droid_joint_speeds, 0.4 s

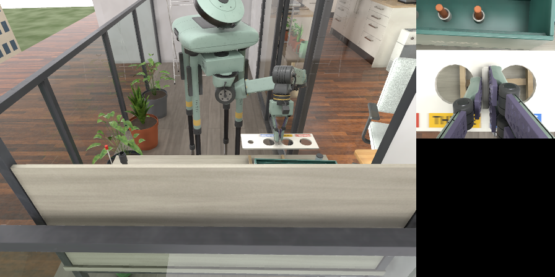R joints -71 100 60 113 77 97 -29, 680 78 172, 29 -9 -95, -29 -96 0, 6. Torso joints 618. Base. Camera 1439 -415 807, -78 20 -59, 27 96 -3

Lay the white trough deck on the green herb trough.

[0.26, 0.07, 0.13, -0.73, 0.12, 0.02, 0.54, 1.00, 0.000, 0.000, 0.000, 0.000]
